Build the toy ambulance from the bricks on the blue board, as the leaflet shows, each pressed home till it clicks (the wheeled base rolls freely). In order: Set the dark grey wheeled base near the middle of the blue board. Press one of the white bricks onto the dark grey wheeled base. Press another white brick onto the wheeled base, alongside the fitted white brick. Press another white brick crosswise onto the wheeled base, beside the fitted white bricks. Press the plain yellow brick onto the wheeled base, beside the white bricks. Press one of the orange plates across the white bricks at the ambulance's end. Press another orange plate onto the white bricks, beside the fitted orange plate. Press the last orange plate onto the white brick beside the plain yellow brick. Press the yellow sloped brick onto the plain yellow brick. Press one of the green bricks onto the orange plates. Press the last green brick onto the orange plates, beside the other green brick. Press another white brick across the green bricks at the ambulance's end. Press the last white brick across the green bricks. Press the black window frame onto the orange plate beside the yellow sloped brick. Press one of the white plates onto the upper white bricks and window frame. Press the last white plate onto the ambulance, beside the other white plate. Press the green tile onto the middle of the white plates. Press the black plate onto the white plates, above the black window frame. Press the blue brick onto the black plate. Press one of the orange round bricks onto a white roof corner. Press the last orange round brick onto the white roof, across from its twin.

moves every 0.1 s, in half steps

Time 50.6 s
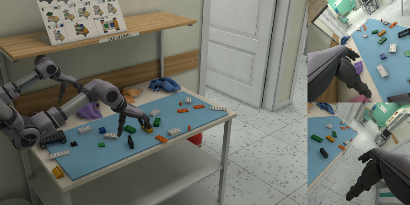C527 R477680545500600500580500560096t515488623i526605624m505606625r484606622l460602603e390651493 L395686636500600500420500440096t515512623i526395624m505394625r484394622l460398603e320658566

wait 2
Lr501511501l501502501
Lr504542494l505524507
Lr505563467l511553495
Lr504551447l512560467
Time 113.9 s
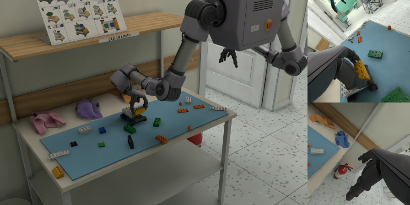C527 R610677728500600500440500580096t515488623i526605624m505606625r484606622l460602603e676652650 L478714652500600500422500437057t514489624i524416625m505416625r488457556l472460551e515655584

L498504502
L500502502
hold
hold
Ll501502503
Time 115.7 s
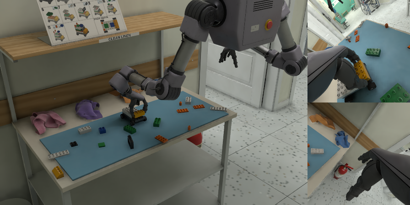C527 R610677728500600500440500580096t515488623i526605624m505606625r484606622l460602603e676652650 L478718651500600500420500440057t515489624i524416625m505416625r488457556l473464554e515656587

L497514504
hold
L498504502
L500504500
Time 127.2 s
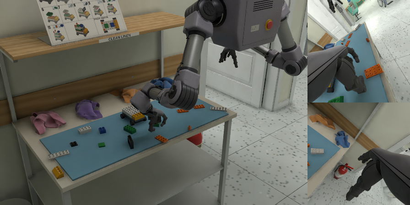C527 R610677728500600500440500580096t515488623i526605624m505606625r484606622l460602603e676652650 L503721614501600502440503420026t516482608i524425609m505457574r489460566l473463559e527639536

hold
hold
L510510492
L519522485
L524536482
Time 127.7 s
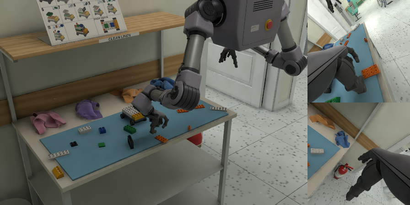C527 R610677728500600500440500580096t515488623i526605624m505606625r484606622l460602603e676652650 L505724612501600502440503420027t516482608i524425609m505456574r489460566l473463559e529640535

L519542487
L511544494
L504542499
L502538500
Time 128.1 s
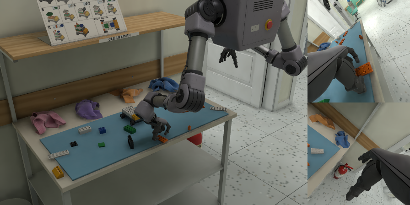C527 R610677728500600500440500580096t515488623i526605624m505606625r484606622l460602603e676652650 L507733611502600502440503420027t516482608i524425609m505456574r489460566l473463559e534644539

L500528498
L500516498500500500500
L500506500
hold
hold
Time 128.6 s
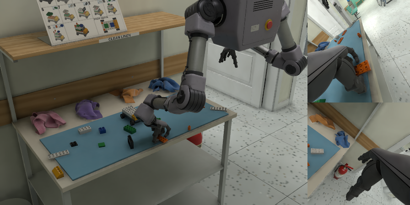C527 R610677728500600500440500580096t515488623i526605624m505606625r484606622l460602603e676652650 L507735611502600502440503420027t516482607i524425609m505456574r489460566l473463559e535646541

L500502500t500496501i500503500
L500498500t499492501i499507500
Lt499489501i499510500
Lt500490500i499511500
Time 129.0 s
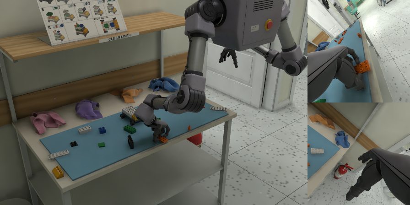C527 R610677728500600500440500580096t515488623i526605624m505606625r484606622l460602603e676652650 L507735611502600502440503420017t515475608i523431609m505456574r489460566l473463559e535645541

Lt500493500i499507500
Lt501504499i500501499
Lt501502498i500503497m500500497r500500497l500500498
Lt501500498
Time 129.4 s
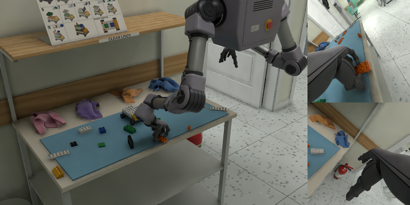C527 R610677728500600500440500580096t515488623i526605624m505606625r484606622l460602603e676652650 L507735611502600502440503420017t516477608i523434609m505456573r489460564l473463558e535645541

Lt500496499i499504499m500500497r500500497l500500497
Lm500500497r500500497
Lm500500497l500500498
L500498500m500500497r500500497l500500498
